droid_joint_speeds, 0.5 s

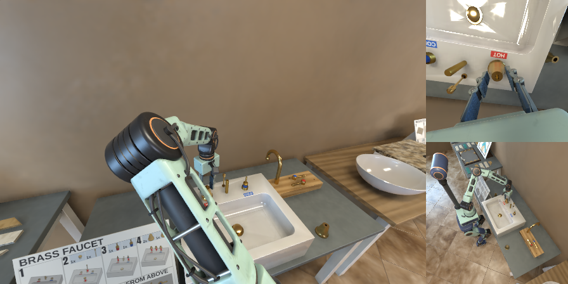R joints -42 44 -62 102 45 63 119, 518 -9 204, -1 2 -100, -42 91 2, 46. Torso joints 323. Base. Camera 6 110 763, 83 -24 -51, -28 -96 0

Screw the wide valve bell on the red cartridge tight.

[0.26, -0.24, 0.45, -0.01, -0.38, -0.18, -1.77, 0.67, 0.000, 0.000, 0.000, 0.000]
